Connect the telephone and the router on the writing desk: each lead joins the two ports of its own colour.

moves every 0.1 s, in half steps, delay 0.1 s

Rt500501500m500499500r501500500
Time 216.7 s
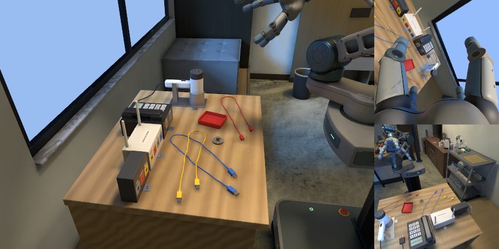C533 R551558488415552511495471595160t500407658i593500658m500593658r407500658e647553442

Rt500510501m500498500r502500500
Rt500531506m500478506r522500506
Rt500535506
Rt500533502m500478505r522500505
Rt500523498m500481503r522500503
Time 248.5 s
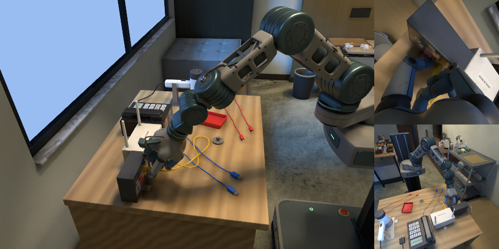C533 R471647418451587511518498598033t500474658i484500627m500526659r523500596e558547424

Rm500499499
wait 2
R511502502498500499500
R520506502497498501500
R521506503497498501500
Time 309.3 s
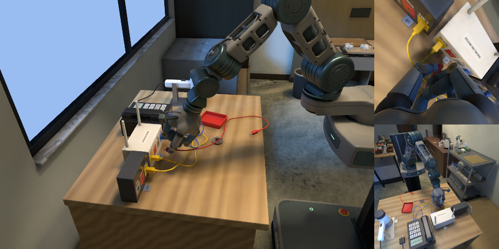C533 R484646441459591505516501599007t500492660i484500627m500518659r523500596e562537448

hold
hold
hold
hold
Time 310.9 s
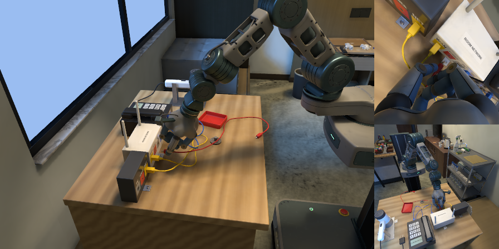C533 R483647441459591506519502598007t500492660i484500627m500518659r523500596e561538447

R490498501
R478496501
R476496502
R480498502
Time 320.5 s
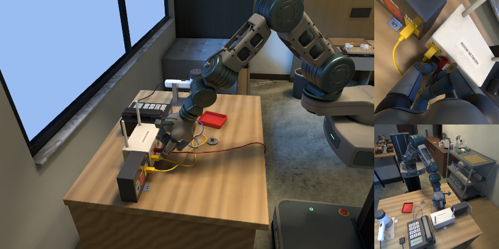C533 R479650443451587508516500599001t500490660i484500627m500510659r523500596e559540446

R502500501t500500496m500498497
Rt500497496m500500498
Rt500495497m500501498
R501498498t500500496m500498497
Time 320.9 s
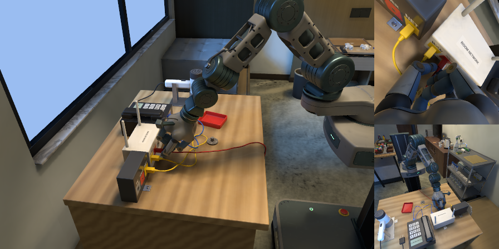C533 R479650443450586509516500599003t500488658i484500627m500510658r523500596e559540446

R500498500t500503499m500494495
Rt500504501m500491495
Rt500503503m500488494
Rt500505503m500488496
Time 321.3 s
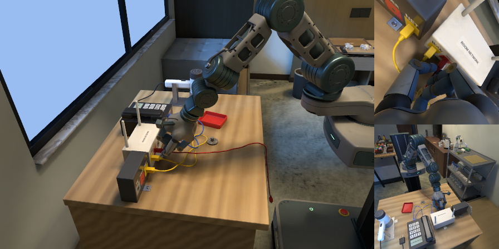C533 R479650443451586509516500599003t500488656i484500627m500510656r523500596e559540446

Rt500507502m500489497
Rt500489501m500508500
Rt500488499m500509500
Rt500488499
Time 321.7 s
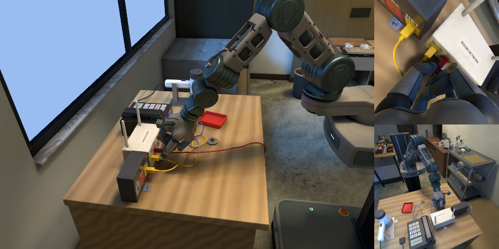C533 R479649443451586508516500599003t500488661i484500627m500510657r523500596e559540446

Rt500491497m500508500
R502500501t500498498
Rt500500496m500503500
Rt500502497
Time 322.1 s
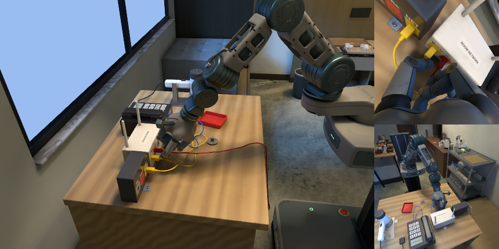C533 R479650443450586508516500599025t500476657i484500627m500519657r523500596e559540446

Rt500502499
Rt500501501
Rt500500502
hold
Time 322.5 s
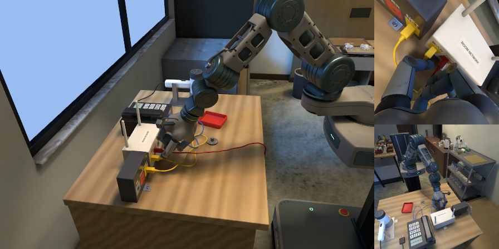C533 R479650443450586508516500599024t500478656i484500627m500520657r523500596e559540446

Rt500500501
hold
hold
hold
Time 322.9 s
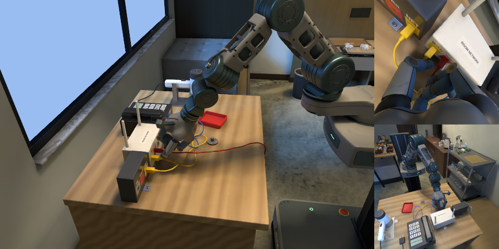C533 R479650443450586508516500599024t500478657i484500627m500520657r523500596e559540446

hold
hold
hold
hold
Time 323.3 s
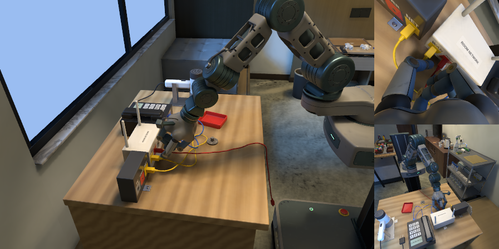C533 R479650443450586508516500599024t500478657i484500627m500520657r523500596e559540446

hold
hold
hold
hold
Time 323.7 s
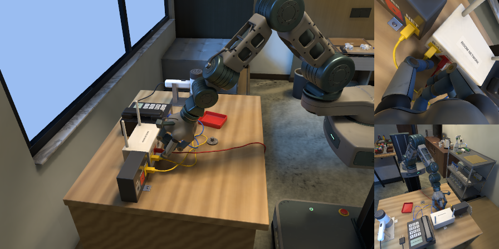C533 R479650443450586508516500599024t500478657i484500627m500520657r523500596e559540446

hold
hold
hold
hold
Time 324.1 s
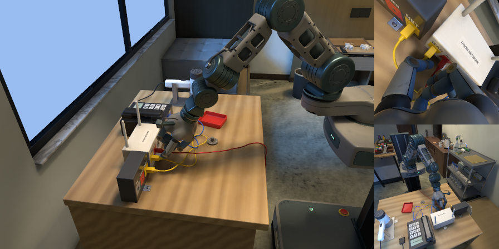C533 R479650443450586508516500599024t500478657i484500627m500520657r523500596e559540446

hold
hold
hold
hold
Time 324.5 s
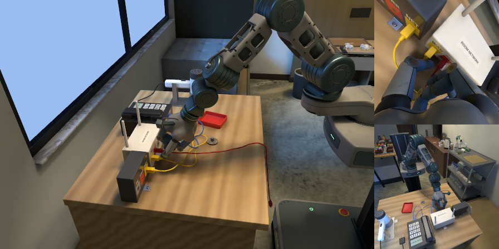C533 R479650443450586508516500599024t500478657i484500627m500520657r523500596e559540446

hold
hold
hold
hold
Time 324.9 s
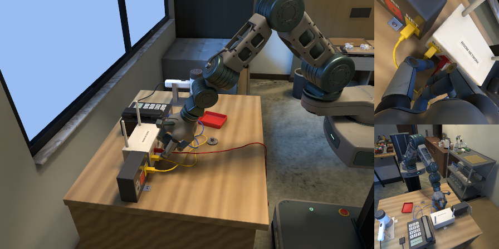C533 R479650443450586508516500599024t500478657i484500627m500520657r523500596e559540446

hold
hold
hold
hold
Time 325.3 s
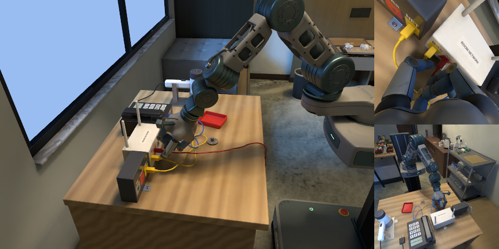C533 R479650443450586508516500599024t500478657i484500627m500520657r523500596e559540446

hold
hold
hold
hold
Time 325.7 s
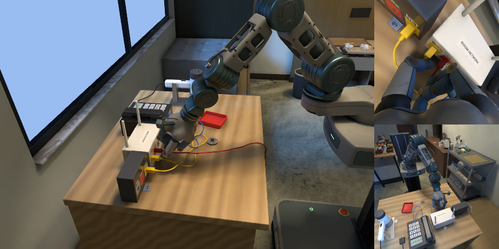C533 R479650443450586508516500599024t500478657i484500627m500520657r523500596e559540446

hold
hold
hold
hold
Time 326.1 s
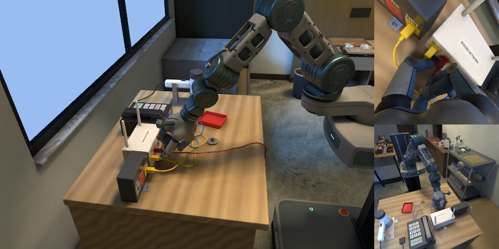C533 R479650443450586508516500599024t500478657i484500627m500520657r523500596e559540446

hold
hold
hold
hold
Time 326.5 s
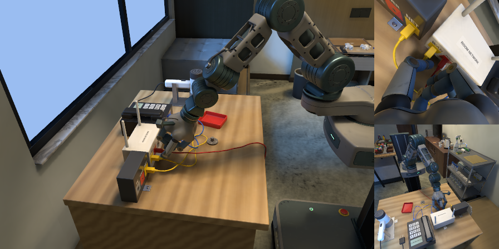C533 R479650443450586508516500599024t500478657i484500627m500520657r523500596e559540446

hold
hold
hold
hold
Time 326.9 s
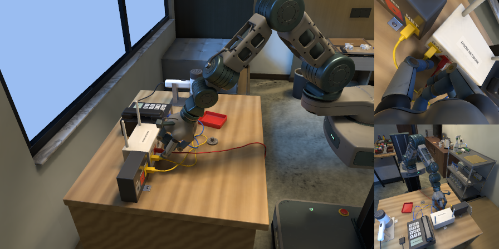C533 R479650443450586508516500599024t500478657i484500627m500520657r523500596e559540446

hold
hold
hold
R509500501500498500500
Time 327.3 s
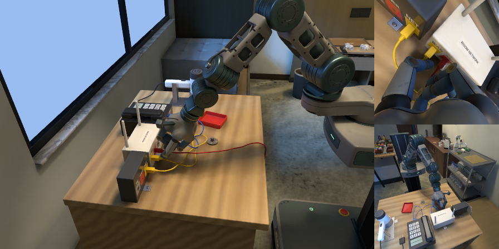C533 R479650443450586508516500599024t500478657i484500627m500520657r523500596e559540446

R519502499
R521508500
R514514499
R509520501
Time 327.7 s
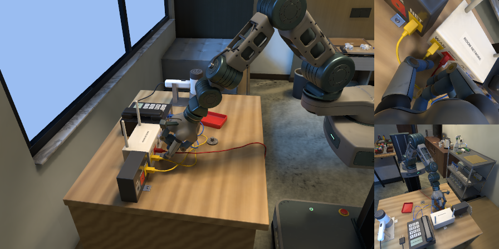C533 R482650443450586508515500599024t500478657i484500627m500520657r523500596e560539446

R504518500
hold
R502504501
hold
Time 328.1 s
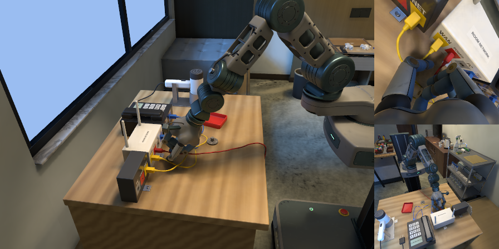C533 R483653443450586508515500599024t500478657i484500627m500520657r523500596e559540446

hold
R500500500500498500500
hold
hold
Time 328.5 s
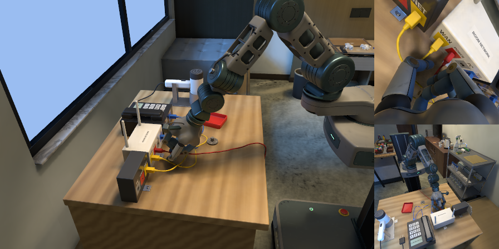C533 R483654443450586508515500599024t500478657i484500627m500520657r523500596e559540446

Rt500510500m500492500
Rt500514499
Rm500492500
Rm500492499
Rm500494499
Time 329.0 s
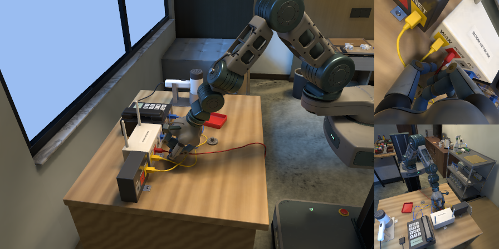C533 R483654443450586508515500599005t500490657i484500627m500514657r523500596e559540446

hold
hold
hold
hold
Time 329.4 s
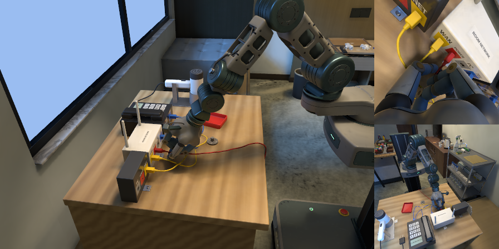C533 R483654443450586508515500599000t500492657i484500627m500509657r523500596e559540446

R509490501
R519480499500498500500
R526474499498496499500
R533472503499494497500
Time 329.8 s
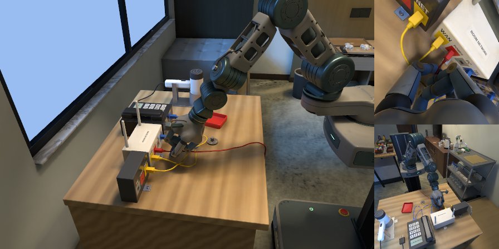C533 R486651443450586507514500599000t500491657i484500627m500509657r523500596e561538446

R546474508500494496500
R558474511500494496500
R566476513500494496500
R570478515500492493500
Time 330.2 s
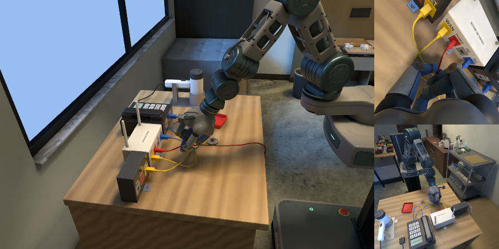C533 R496645444452588505509500600000t500491657i484500627m500509657r523500596e569532449

R572480516500492493500
R572480516500492493500
R572478516500492493500
R570480515500494493500e560478532
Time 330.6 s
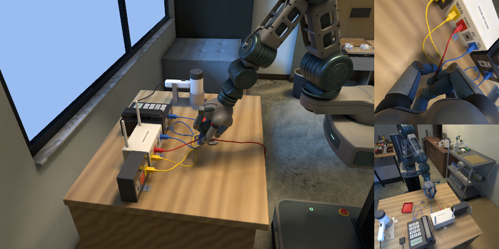C533 R511641447456590501503500600000t500491657i484500627m500509657r523500596e580525455

R559482514501494494500
R549486512501494494500
R544488507501496494500e541494540
R551484511499496495500e543496565
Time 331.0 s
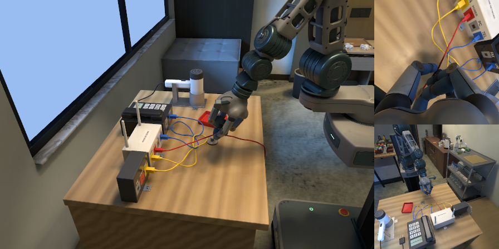C533 R523638450459591500498499600001t500490657i484500627m500510657r523500596e592521460

R563480516499494495500e553496577
R570476515500492493500e558496575
R569478512500492493500e560498572
R565474515499494495500e560498567
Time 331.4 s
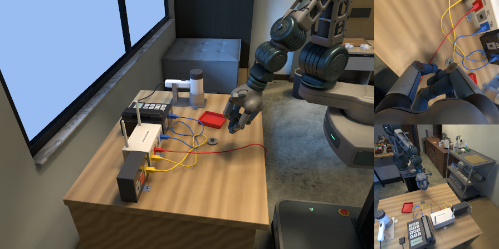C533 R537634453463593498494499600000t500491657i484500627m500509657r523500596e603521475

R565470515499494495500e562498564
R563464511500494493500e562500561
R561460510501496491500e559502557
R557454510501498491500e556504555
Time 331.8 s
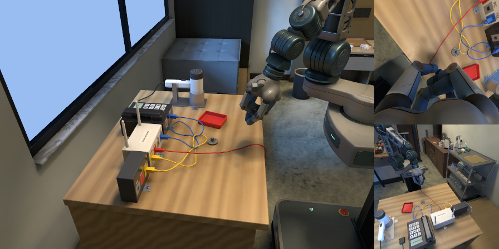C533 R551627456467594497490500599000t500491657i484500627m500509657r523500596e617520489

R552450510501498491500e554502550
R546444508500500493500e549502542
R540440507500500493500e546502536
R532436505501500494500e539504529
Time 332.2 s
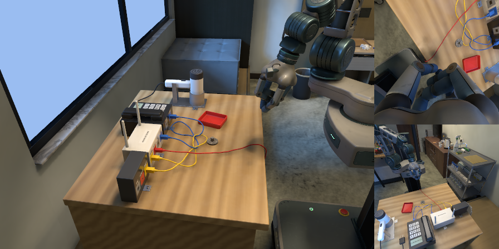C533 R562616458471596497489500599000t500491657i484500627m500509657r523500596e629521500

R523434504500500496500e529504526
R514432504500500496500e519506523
R506432501e508508518
R501434498
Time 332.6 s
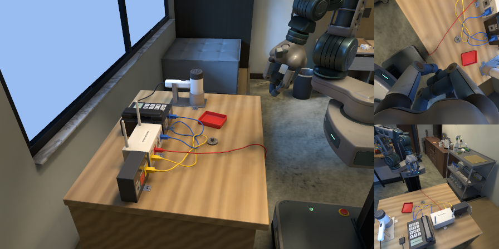C533 R567602459474597497489500599000t500491657i484500627m500509657r523500596e636522507

R499432497
R498440496
R497452498
R498470499
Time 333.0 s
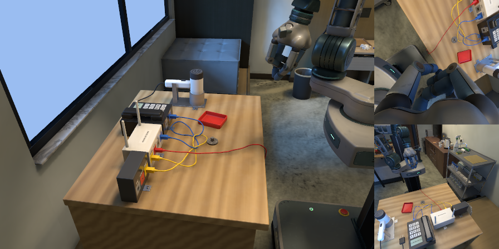C533 R567589459474597497489500599000t500491657i484500627m500509657r523500596e636523509

hold
R498498499
hold
hold
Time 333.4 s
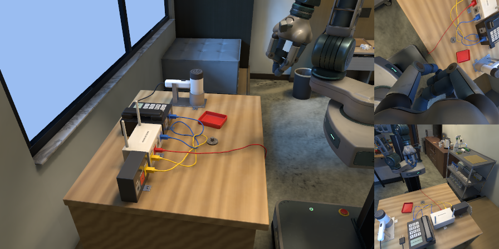C533 R567586459475597497489500599000t500491657i484500627m500509657r523500596e635523509

R500502500
R500518500500502500500
R498540499499504502500
R498566499501506503500
R498586499500508504500
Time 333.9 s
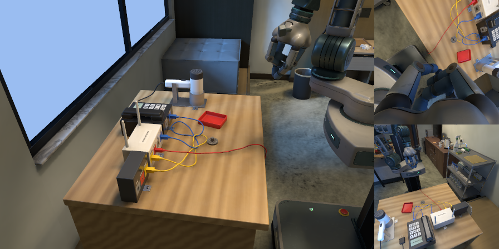C533 R567590459474597498490500600000t500491657i484500627m500509657r523500596e635523509

R497596498500510504500
R498600499500510504500e486488469
R499602497500510504500e484484452
R501602498497510505500e478490443
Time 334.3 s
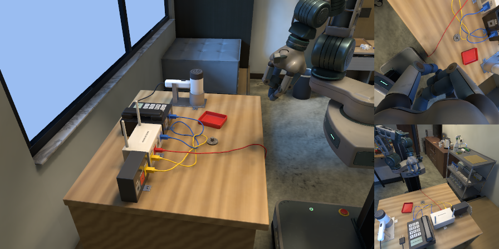C533 R566610458471596500497499600000t500491657i484500627m500509657r523500596e632521505

R498602496497508505500e469500438
R497602498500508504500e459508435
R499598497500510504500e456518433
R499592497497510505500e457524435
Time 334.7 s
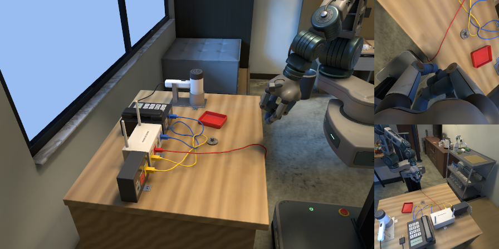C533 R566632458469595502504499600000t500491657i484500627m500509657r523500596e625521491

R498572499498506503500e463524448
R498550499501504503500
R500526500
R500508500499500502500
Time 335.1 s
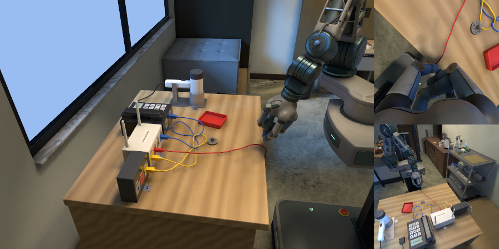C533 R566648458467594504510499600000t500491657i484500627m500509657r523500596e617526480

hold
hold
Rt500489501m500508500
Rt500485501
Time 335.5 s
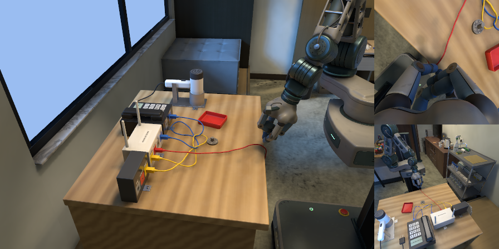C533 R566649458466594504510500600000t500491657i484500627m500509657r523500596e616526479

Rm500509501
Rm500507501
Rt500497500
hold
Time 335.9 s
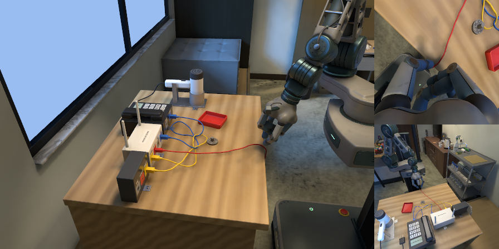C533 R566649458466594504510500600022t500477658i484500627m500518657r523500596e616526479

hold
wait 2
R493502500499496502500
R485506503500492504500
R477510503500486507500
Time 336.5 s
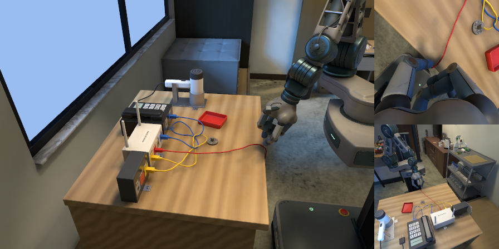C533 R565649457466594503509500600026t500476658i484500627m500520658r523500596e616526479

R473512503501484510500
R477514503499486509500
R483516502499488506500
R489518503500492504500
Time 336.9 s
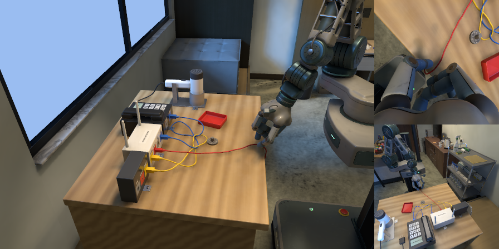C533 R560651458460592499498500600026t500476658i484500627m500520658r523500596e613528478

R495518501
R497516501499498502500
R498514499
R500510500
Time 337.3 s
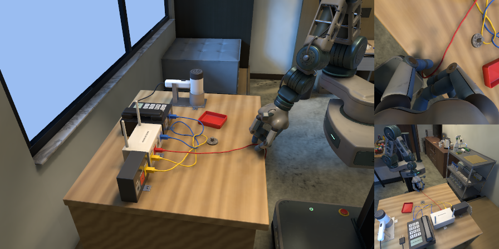C533 R558655458458591497494500600026t500476658i484500627m500520658r523500596e609530476

R500504500
hold
hold
Rt500517498m500488498
Rm500489498
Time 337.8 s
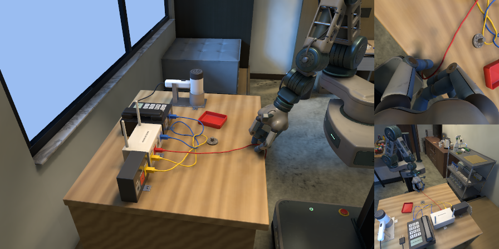C533 R558656458458591497494500600025t500476658i484500627m500520657r523500596e609531475

Rt500514498
Rt500506499m500495499
Rt500506499m500496499
Rt500509498m500494498
